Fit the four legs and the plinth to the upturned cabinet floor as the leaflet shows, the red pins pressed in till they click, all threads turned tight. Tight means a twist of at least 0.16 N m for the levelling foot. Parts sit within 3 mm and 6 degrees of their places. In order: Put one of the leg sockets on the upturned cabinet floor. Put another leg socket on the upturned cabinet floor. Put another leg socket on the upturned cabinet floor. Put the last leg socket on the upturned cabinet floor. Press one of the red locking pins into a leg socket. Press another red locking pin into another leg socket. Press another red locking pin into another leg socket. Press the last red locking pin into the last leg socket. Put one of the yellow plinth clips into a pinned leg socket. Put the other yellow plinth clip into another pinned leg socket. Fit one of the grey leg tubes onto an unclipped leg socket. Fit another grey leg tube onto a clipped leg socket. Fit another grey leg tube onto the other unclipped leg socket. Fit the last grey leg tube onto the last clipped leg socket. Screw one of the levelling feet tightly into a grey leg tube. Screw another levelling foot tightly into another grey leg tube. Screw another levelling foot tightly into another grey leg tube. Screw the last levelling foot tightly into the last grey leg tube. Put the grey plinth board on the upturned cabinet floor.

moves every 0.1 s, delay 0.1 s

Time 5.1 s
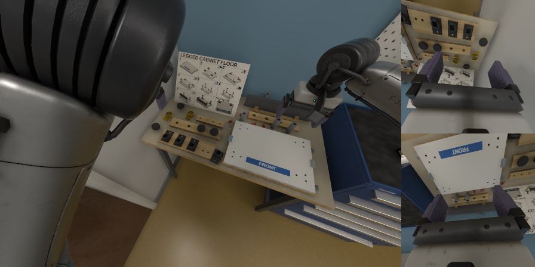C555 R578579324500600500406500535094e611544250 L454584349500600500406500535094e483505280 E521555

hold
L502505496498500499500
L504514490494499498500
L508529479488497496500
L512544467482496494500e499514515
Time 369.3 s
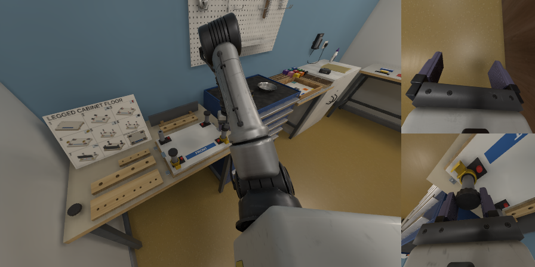C544 R536632399500600500400500498046e514518360 L514777138527584454404518477094e494661186 E415544

hold
hold
R500500500500496500500
R500500500500476500500
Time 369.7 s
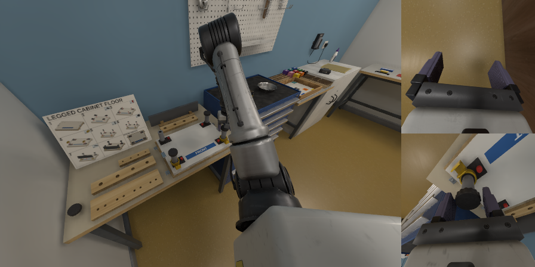C544 R536632399500600500400500497056e514518360 L514777138527584454404518477094e494661186 E415544

R500500500500454500500
R501500500500442500500
R501500500501440500500
R500501500500440500500
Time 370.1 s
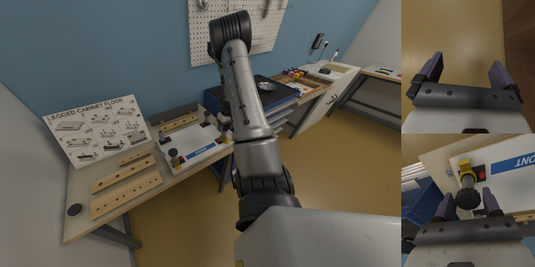C544 R536632399500600500417500444056e521516360 L514777138527584454404518477094e494661186 E415544

R500501500500440500500
R500500500500440500500
R500500500500440500500
R500500500500440500500e526500499
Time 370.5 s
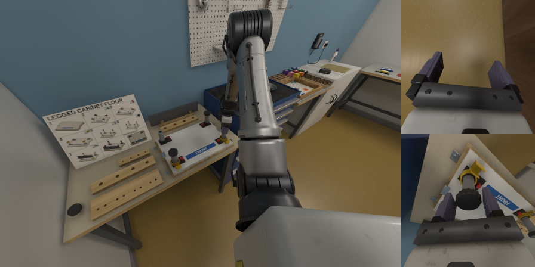C544 R536632399500600500492500400056e532514360 L514777138527584454404518477094e494661186 E415544

R500500500500440500500
R500500500500441499500
R500500500500441499500
R500500500500440500500
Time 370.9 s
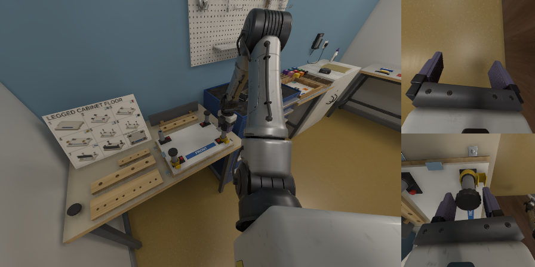C544 R536632399500600500572500430056e542514360 L515776138527584454404519477094e493660186 E415544

R500500500500440500500
R500500500500440500500e531507499
R500500500500441500500
R500500500500441500500
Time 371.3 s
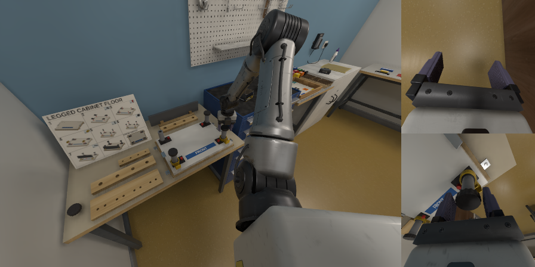C544 R536632399500600500599500512056e554516359 L514776138527584454404518477094e494660186 E415544

R500500500500440500500
R500500500500440500500
R500500500500440500500
R500500500500440500500
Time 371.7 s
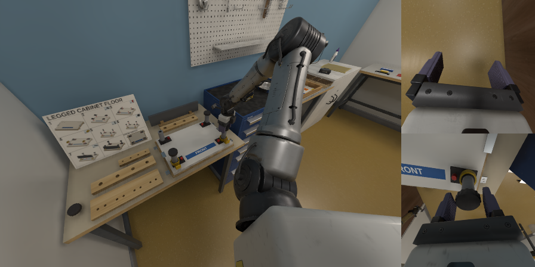C544 R536632399500600500554500584056e566521359 L514777138527584454404518477094e494660186 E415544

R500500500500440500500
R500500500500440499500
R500500500500440499500
R500500500500440500500
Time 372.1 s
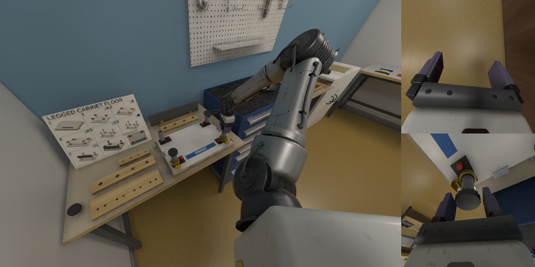C544 R536632399500600501458500591056e578529358 L515776138527584454404518477094e494660186 E415544

R501500500499444500500
R501500500500465500500
R500500500500487500500
hold
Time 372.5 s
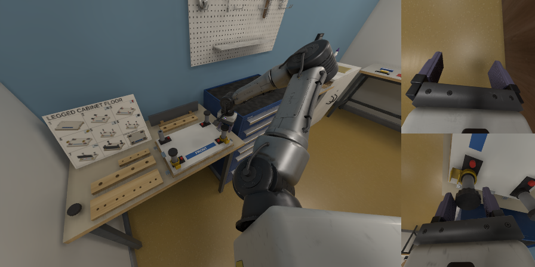C544 R537632399500600500412500548056e583532357 L515776138527584454404519477094e494660186 E415544

hold
R500500500500501500486
hold
R499500500500500500500
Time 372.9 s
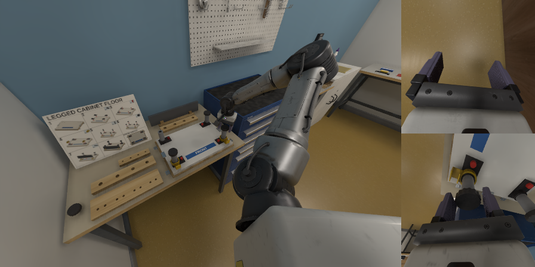C544 R537632399500600500412500548056e583532357 L514777138527584454404518477094e494660186 E415544

hold
hold
R500500500
R500500500500504500494
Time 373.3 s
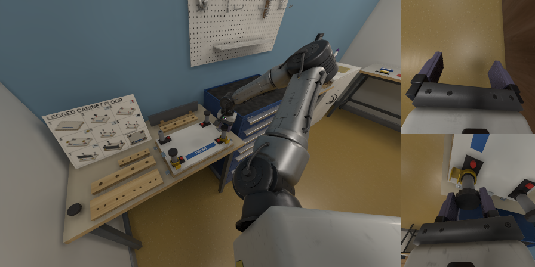C544 R536632399500600500412500547046e582532358 L514777138527584454404519477094e493660186 E415544

R500500500500525500500
R500500500500547500500e490491501
R500500500500558500500
R500500500501560500500
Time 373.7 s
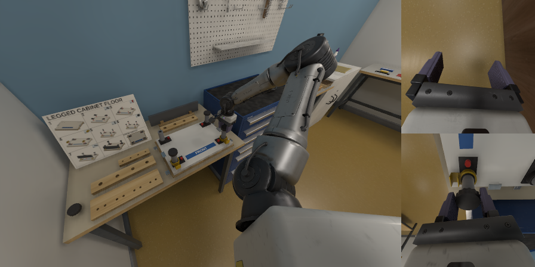C544 R537632399500600500442500582046e580530358 L514777138527584454404518477094e494660186 E415544

R500500500501560500500
R499500500500560500500
R499500501500560500500
R500500501501560500500
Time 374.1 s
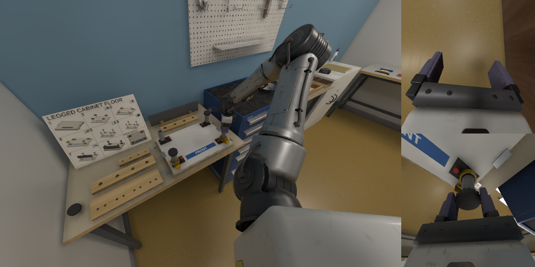C544 R536632399500600500537500593046e569523359 L515776138527584454404519477094e493660186 E415544

R500500500501560500500
R500500500501560500500
R500500500500560500500
R500500501500560500500
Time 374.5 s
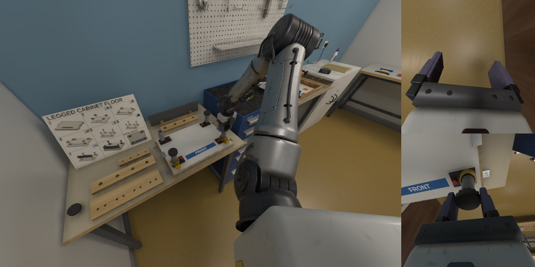C544 R536632399500600500595500530046e557517359 L514776138527584454404518477094e493660186 E415544

R500500501500560500500
R500500501501560500500
R500500500501560500500e475495501
R500500500500560500500
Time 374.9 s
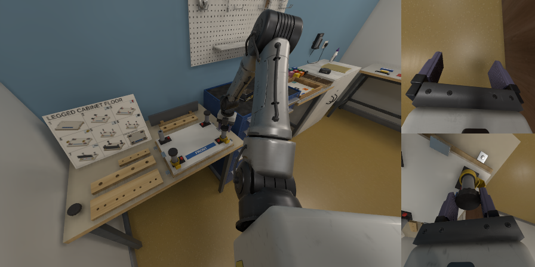C544 R536632399500600500589500455046e548515360 L514776138527584454404519477094e493660186 E415544

R500500501500560500500
R500500501500560500500
R500500500500560499500
R500500500500559499500
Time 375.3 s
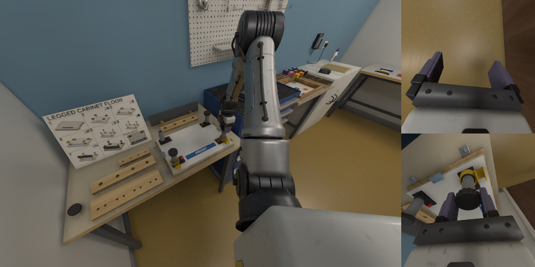C544 R536633399500600500521500402046e538515360 L514777138527584454404518477094e494661186 E415544

R501500500500559500500
R501500500500560500500e479502500
R501500500500560500500
R500500500500560500500
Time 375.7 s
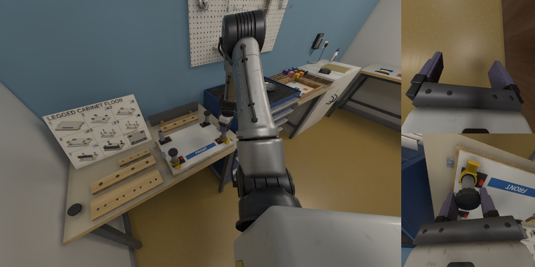C544 R536633399500600500430500429046e525516360 L514777138527584454404518477094e494661186 E415544

R500500500500560500500
R500500500500556499500
R500500500500535500500
R500500500500513500500
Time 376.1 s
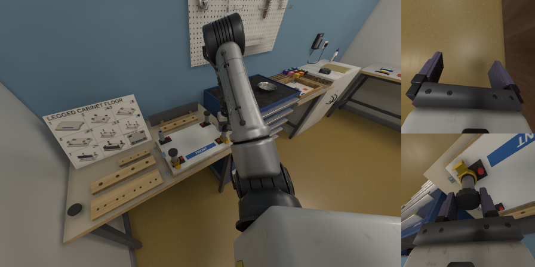C544 R536633399500600500400500493046e516518360 L514777138527584454404518477094e494661186 E415544

hold
hold
R500500500500499500510
hold
hold
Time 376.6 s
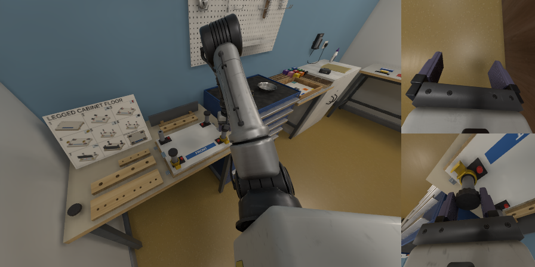C544 R536633399500600500400500497046e514518360 L514777138527584454404518477094e494661186 E415544

hold
hold
hold
R500500500500496500500
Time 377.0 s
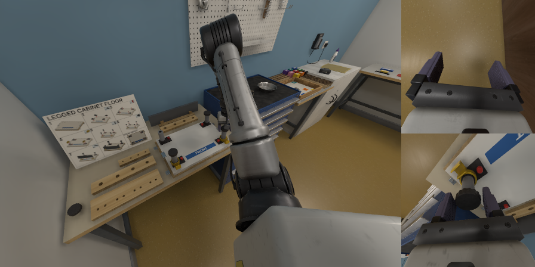C544 R536633399500600500400500497056e515518360 L514777138527584454404518477094e494661186 E415544

R500500500500478500500
R500500500500458500500
R500500500500448500500
R500500500500446500500
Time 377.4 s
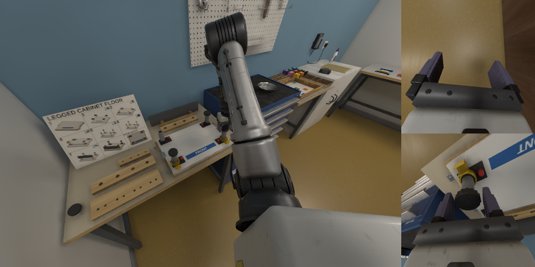C544 R536633399500600500406500466056e519517360 L514777138527584454404518477094e494661186 E415544

R500501500500446500500
R500500500500447500500e525497500
R500500501500447499500
R500500500500446499500
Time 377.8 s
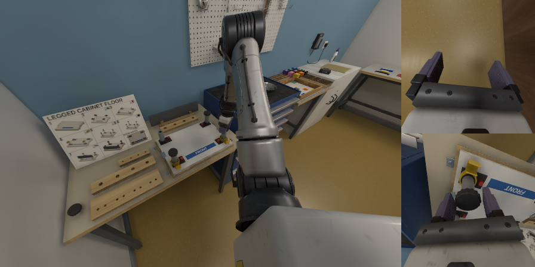C544 R536633399500600500468500405056e531515360 L514777138527584454404518477094e494661186 E415544

R500500500500446500500
R500500500500446500500
R500500500500446500500
R500500500500447500500
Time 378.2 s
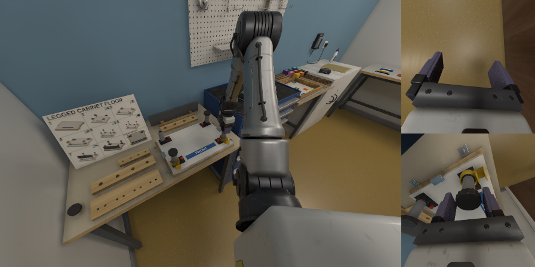C544 R536633399500600500536500407056e538515360 L514777138527584454404518477094e494661186 E415544

R500500500500447500500
R500500500500450500500e525504500
R500500500500468500500
hold
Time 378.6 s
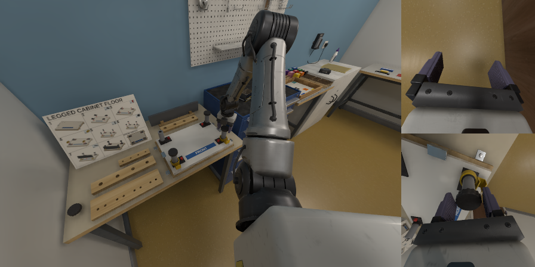C544 R536633399500600500591500459056e548516360 L514777138527584454404518477094e494661186 E415544

hold
hold
R501500500500500500486
hold
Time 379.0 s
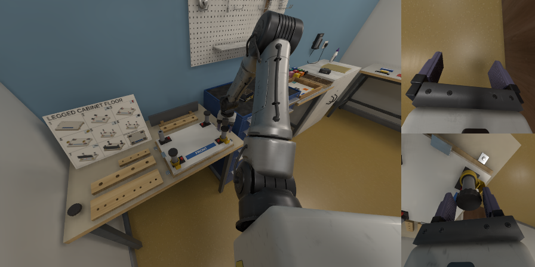C544 R536633399500600500595500469056e549516360 L514777138527584454404518477094e494661186 E415544

R500500500
hold
hold
hold
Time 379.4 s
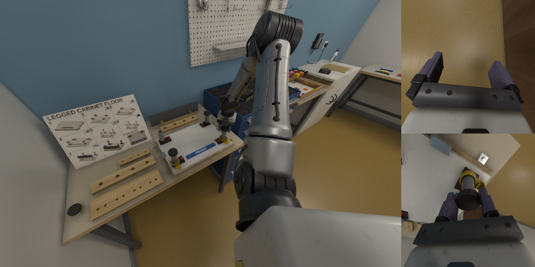C544 R536633399500600500595500469046e549516360 L514777138527584454404518477094e494661186 E415544

R500500500500513500494
R500500500500535500500
R500500500500551500500
R499500500500556500500
